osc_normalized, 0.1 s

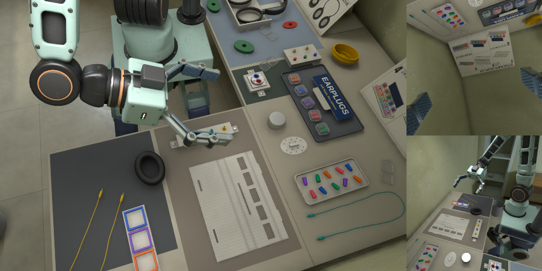R 346 119 1120, 10 93 -37, -100 9 -5, 138. Base. Camera 626 8 1561, -45 12 -88, 20 98 3

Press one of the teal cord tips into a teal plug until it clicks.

[0.000, 0.000, 0.000, 0.000, 0.000, 0.000, -1.00, 0.065, 0.068, 0.026]
